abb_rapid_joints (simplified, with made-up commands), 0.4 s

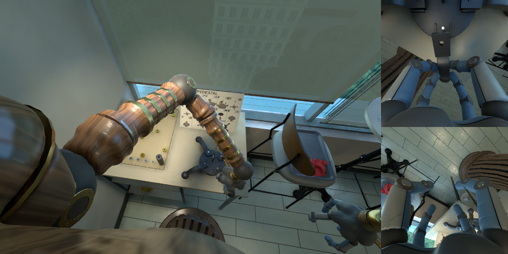R joints 107 89 -128 135 60 -65 -55, 303 -501 1133, 0 0 -100, 0 100 0, 80, tips 0 -50 179, 50 0 179, 0 50 179, -50 0 179. L joints -3 73 -131 99 59 -59 -63, 399 -107 951, 7 6 -100, 100 -5 7, 30, tips 0 26 177, 23 -7 177, 5 -23 177, -24 6 176. Torso joints 670. Base. Camera 102 15 1902, 52 17 -84, 31 -95 0
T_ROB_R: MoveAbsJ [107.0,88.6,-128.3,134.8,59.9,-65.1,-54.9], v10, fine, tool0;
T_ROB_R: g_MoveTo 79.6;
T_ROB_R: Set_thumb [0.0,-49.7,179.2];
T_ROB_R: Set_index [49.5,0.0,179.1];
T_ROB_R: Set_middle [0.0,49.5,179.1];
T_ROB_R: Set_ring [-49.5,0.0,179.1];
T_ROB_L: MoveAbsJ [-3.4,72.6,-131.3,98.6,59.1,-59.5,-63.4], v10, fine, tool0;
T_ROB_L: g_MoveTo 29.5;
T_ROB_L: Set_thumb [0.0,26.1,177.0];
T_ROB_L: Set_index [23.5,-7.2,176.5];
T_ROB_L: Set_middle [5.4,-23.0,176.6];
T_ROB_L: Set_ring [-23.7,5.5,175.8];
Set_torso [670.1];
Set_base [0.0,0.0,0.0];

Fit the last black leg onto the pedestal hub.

T_ROB_R: MoveAbsJ [107.0,88.5,-128.3,134.8,59.8,-65.1,-54.8], v10, fine, tool0;
T_ROB_R: g_MoveTo 79.4;
T_ROB_R: Set_thumb [0.0,-49.6,179.2];
T_ROB_R: Set_index [49.6,0.0,179.2];
T_ROB_R: Set_middle [0.0,49.6,179.2];
T_ROB_R: Set_ring [-49.6,0.0,179.2];
T_ROB_L: MoveAbsJ [-3.0,72.8,-131.3,99.2,58.9,-59.6,-63.2], v10, fine, tool0;
T_ROB_L: g_MoveTo 14.9;
T_ROB_L: Set_thumb [3.0,6.1,165.5];
T_ROB_L: Set_index [-1.8,14.5,159.7];
T_ROB_L: Set_middle [-14.6,1.1,160.5];
T_ROB_L: Set_ring [-1.4,-15.5,161.6];
